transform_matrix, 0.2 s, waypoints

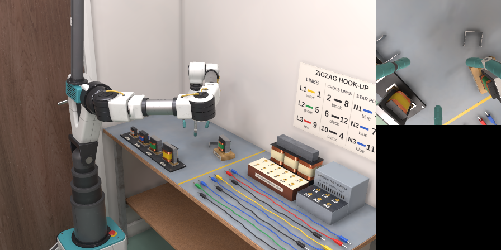R 508 -182 927, 0 0 -100, 41 -91 -1, 108, tips 0 -61 200, 52 30 200, -53 30 200. Base. Camera -622 -1761 1837, 51 75 -42, 82 -57 0
matrix: 0.913 0.408 -0.004 0.508 0.408 -0.913 0.004 -0.182 -0.002 -0.005 -1.000 0.927; gripper: 0.108; thumb: 0.000 -0.061 0.200; index: 0.052 0.030 0.200; middle: -0.053 0.030 0.200
base: 0.000 0.000 0.000

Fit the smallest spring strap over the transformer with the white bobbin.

matrix: 0.995 0.102 0.002 0.559 0.102 -0.995 0.000 -0.175 0.002 0.000 -1.000 0.921
